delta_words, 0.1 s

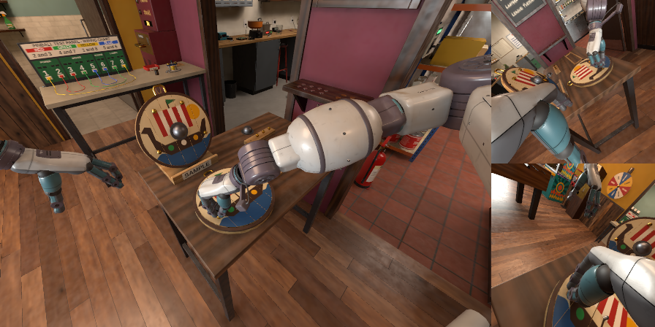R -86 502 349, 0 100 0, -93 0 36, 0, tips 21 50 153, 29 67 155, 6 65 154. L -439 411 345, 0 100 0, -77 0 -64, 119, tips 21 14 152, 30 -130 154, 6 -130 154. Base. Head -23 41. Camera 1382, 0 65 76, 100 0 0

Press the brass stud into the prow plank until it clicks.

R right 1 down 11 tipaway 0 open 1t504531486i499481491m501490495 L right 0t500500500i500500500m500500500 B500500500
